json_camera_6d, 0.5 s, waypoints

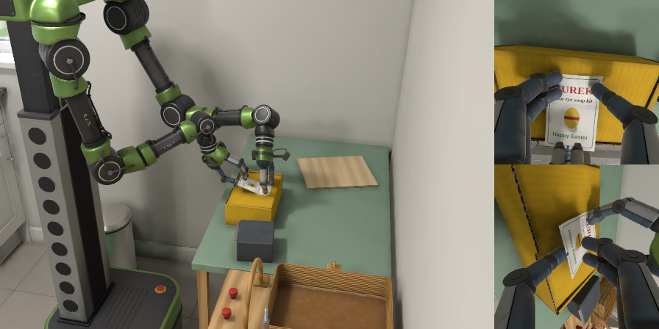R -20 46 1940, 76 62 17, 62 -62 -49, 17, tips 0 -19 145, 12 15 146, -12 14 146. L 67 72 1929, 8 88 47, -21 48 -85, 36, tips 0 27 145, 12 -26 146, -12 -26 147. Base. Camera 1905, 1 -87 -49
{"right": {"position": [-0.020, 0.046, 1.940], "rotation": [0.196, -0.480, 0.855, 0.617, -0.617, -0.488], "gripper": 0.017, "thumb": [0.000, -0.019, 0.145], "index": [0.012, 0.015, 0.146], "middle": [-0.012, 0.014, 0.146]}, "left": {"position": [0.067, 0.072, 1.929], "rotation": [0.975, 0.034, -0.218, -0.207, 0.479, -0.853], "gripper": 0.036, "thumb": [0.000, 0.027, 0.145], "index": [0.012, -0.026, 0.146], "middle": [-0.012, -0.026, 0.147]}, "base": [0.000, 0.000, 0.000]}

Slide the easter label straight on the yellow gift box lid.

{"right": {"position": [-0.029, 0.046, 1.942], "rotation": [0.197, -0.478, 0.856, 0.684, -0.559, -0.469], "gripper": 0.014, "thumb": [0.000, -0.016, 0.145], "index": [0.012, 0.015, 0.146], "middle": [-0.012, 0.015, 0.147]}, "left": {"position": [0.067, 0.079, 1.932], "rotation": [0.973, 0.030, -0.230, -0.216, 0.477, -0.852], "gripper": 0.038, "thumb": [0.000, 0.028, 0.145], "index": [0.012, -0.027, 0.146], "middle": [-0.012, -0.026, 0.148]}, "base": [-0.001, 0.000, 0.000]}
